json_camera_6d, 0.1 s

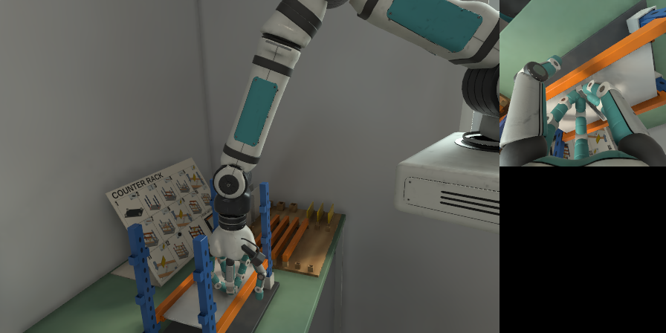R -40 267 712, -2 96 27, -94 -11 33, 46, tips 0 -64 152, 11 -3 147, 10 11 144, -11 9 144, -10 -5 146. Base. Camera 1368, -5 -96 -26
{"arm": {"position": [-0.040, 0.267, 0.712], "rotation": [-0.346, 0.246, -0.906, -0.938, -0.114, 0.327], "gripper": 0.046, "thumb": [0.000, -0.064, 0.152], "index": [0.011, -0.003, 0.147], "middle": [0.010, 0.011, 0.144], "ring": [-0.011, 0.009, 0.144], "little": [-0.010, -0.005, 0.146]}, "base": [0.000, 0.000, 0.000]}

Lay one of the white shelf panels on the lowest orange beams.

{"arm": {"position": [-0.039, 0.269, 0.712], "rotation": [-0.344, 0.249, -0.906, -0.938, -0.139, 0.318], "gripper": 0.031, "thumb": [0.000, -0.064, 0.152], "index": [-0.003, -0.003, 0.139], "middle": [0.002, 0.011, 0.142], "ring": [-0.002, 0.007, 0.140], "little": [0.002, -0.004, 0.139]}, "base": [0.000, 0.000, 0.000]}
